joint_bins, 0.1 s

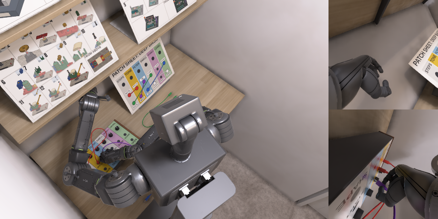R joints 50 7 -113 88 -46 -39 31, 395 189 889, 88 32 -36, -33 94 3, 1, tips 17 29 90, 15 47 92, 6 38 53, -9 36 46, -18 36 42. L joints 41 26 -40 101 19 -53 39, 640 70 1107, 44 -29 -85, -85 16 -50, 12, tips 14 -22 90, 14 -57 91, 5 -36 62, -9 -34 55, -18 -32 50. Torso joints 841. Base. Camera -154 258 2187, 39 -32 -86, -56 -83 6

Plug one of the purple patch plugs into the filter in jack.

129 129 128 131 130 127 126 1 128 128 128 128 128 128 128 128 128 128 128 128 128 128 128 128 128 128 128 128 128 128 38 128 128 128 128 128 128 128 128 128 128 128 128 128 128 128 128 128 128 128
